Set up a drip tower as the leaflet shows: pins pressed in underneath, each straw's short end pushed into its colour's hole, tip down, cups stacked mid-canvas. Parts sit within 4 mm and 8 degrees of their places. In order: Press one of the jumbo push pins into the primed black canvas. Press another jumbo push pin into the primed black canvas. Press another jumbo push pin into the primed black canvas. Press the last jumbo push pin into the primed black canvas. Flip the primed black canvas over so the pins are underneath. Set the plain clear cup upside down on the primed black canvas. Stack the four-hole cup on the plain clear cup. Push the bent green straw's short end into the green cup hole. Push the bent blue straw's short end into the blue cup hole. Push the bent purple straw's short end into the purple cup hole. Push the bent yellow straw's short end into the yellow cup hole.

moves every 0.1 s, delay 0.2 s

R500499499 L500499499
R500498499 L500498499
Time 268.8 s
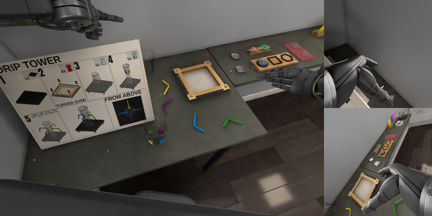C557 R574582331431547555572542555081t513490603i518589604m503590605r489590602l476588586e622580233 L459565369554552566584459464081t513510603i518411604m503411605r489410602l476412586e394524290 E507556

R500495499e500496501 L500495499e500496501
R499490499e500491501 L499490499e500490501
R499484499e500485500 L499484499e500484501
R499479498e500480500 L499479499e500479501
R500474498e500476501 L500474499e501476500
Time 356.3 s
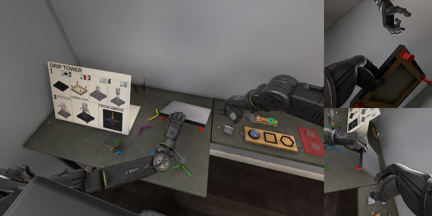C552 R561619331511599490448514584028t512519605i520559605m505559605r491533556l482532550e615556259 L521639344536539585481592465009t513471603i516449605m503450605r490452602l477452591e432623273 E518551

R499500499
Lt498472486i500520491l500502500
hold
hold
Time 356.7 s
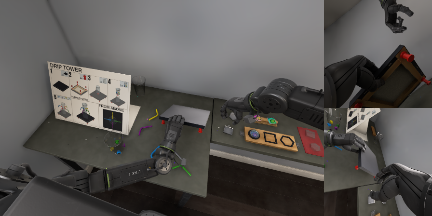C552 R562621331511599490448514584028t512519605i520559605m505559605r491533556l482532550e615557259 L521643344537539584485592464009t513471603i516449605m503450605r490452602l477452591e434623272 E518551

Li498518492
R498499499 L499498500
Li496516493
Lt499469485i494512495
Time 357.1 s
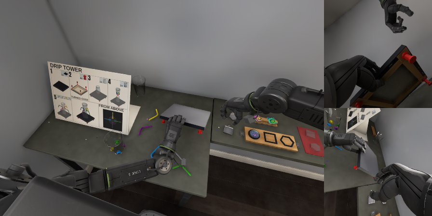C552 R562621331511599490448514584028t512519605i520559605m505559605r491533556l482532550e615557259 L521643344537539584485592464009t513472604i521450605m503451605r490452602l477452592e434623272 E518551

Lt500467484m500506497
Lt500468484i498514493r500504498
Lt500470485i498517492m501507496l501502499
L499500499
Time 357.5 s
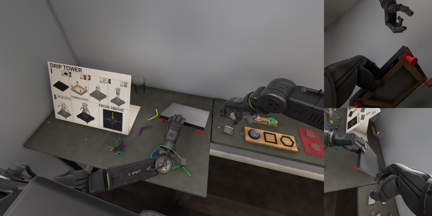C552 R562621331511599490448514584028t512519605i520559605m505559605r491533556l482532550e615557259 L521643344537539584485592464009t513472604i518450605m503451605r490452602l477452592e434623272 E518551

L500504500
L501508502t500472486i502520491m500508496
L502510503501500500500
L501512503500500500500t499478491i501517493m500506497r501502499l500501500
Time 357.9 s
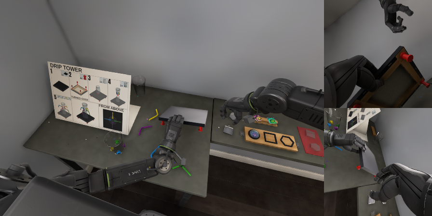C552 R562621331511599490448514584028t512519605i520559605m505559605r491533556l482532550e615557259 L521643344537539584485592464009t513471603i513449605m503450605r489452601l477453591e434623273 E518551

L499514498497500501500t499492498i496506498m501502499r500501500l500501500
L497517492494500502500t500499500i495498500m501499500r500500499
L495519488493500503500t500499499i498497500m500498500r500499500l500499500
L494520487492500504500t500499499i498496500m500498500r500498500l499498500
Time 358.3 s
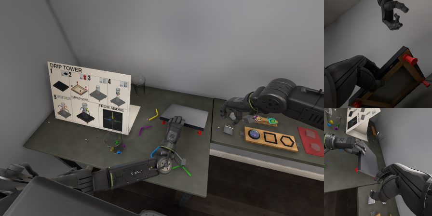C552 R562621331511599490448514584028t512519605i520559605m505559605r491533556l482532550e615557259 L521648345536540584484592463010t513473604i517450605m503451605r490452601l477452592e436624273 E518551

L495520489491500504500t500499499i498496500m500497500r500498500
L495520490490500504500t501502499i499494500m500494500r500494500l500494500
L496520491489500505500t501509500i501489500m500488500r500491500l500487500
L497519493488500505500t501512500i502489500m500488500r500485500l499487501
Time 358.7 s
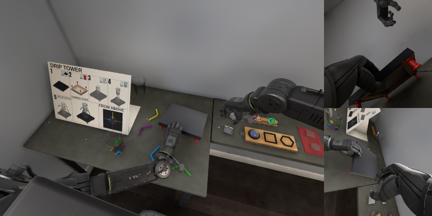C552 R562621331511599490448514584028t512519605i520559605m505559605r491533556l482532550e615557259 L520655341534549580480587455017t512477604i514447605m503448605r489449601l477450592e435624270 E518551

L498518495489500505500t500512500r500489501l500489500
L498517496490500504500t500508500i502497500l500493500
L498515497
L499513498t500501500
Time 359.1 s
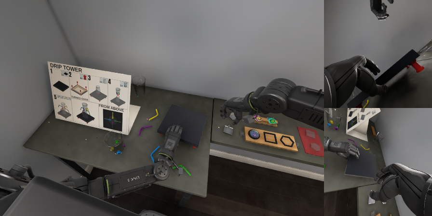C552 R562621331511599490448514584028t512519605i520559605m505559605r491533556l482532550e615557259 L519663339531562572476579443041t513488604i516435605m503435605r489435602l476437592e435625268 E518551

Lt500499500i501500500
Lt500497500
Lt500496500
L499500500t500496500
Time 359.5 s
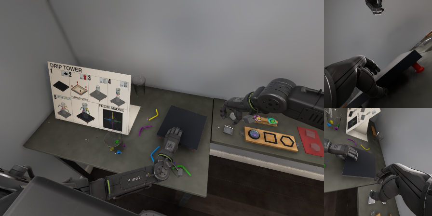C552 R562621331511599490448514584028t512519605i520559605m505559605r491533556l482532550e615557259 L518668338530566569474575439046t513492604i517434605m503434605r489434602l477433592e436625267 E518551

Lt500496500
hold
Lt499497500
L499499499
L497498493
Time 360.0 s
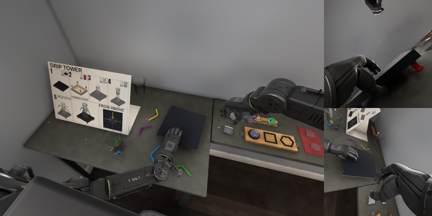C552 R562621331511599490448514584028t512519605i520559605m505559605r491533556l482532550e615557259 L518668338530566569474575439042t513488604i518435605m503434605r489434602l477433592e436625267 E518551

L494497486
L492494481
L491490480
L492486481t500498501
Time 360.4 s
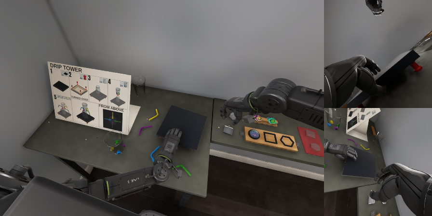C552 R562621331511599490448514584028t512519605i520559605m505559605r491533556l482532550e615557259 L517668336530566569474575439040t512487604i518435605m503434605r489434602l477433592e434625266 E518551

L493483485e484497494
L495486490
hold
hold
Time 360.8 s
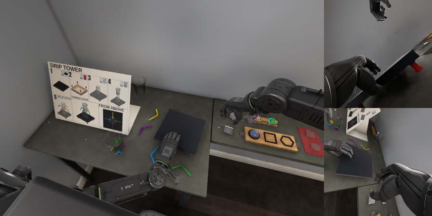C552 R562621331511599490448514584028t512519605i520559605m505559605r491533556l482532550e615557259 L515664330530566569474575439040t512486605i518435605m503434605r489434602l477433592e429625262 E518551

Lt500500499
hold
hold
Rt500496500i500506500m500502500
